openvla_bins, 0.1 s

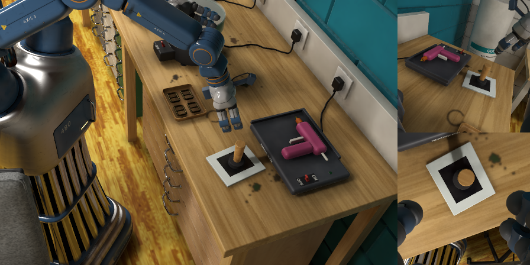R 86 -53 1198, 31 67 67, 1 70 -71, 71, tips 0 -48 116, 15 46 117, -15 46 117. L -2 -336 1367, 68 63 -38, -64 27 -71, 115, tips 0 72 116, 15 -71 117, -15 -71 117. Camera 1051, 9 -67 -74

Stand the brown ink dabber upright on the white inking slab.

128 127 127 128 128 128 159 128 128 128 128 128 128 128 128 128 128 128 128 128 128 128 255 128 128 128 128 128 128 128 128 128
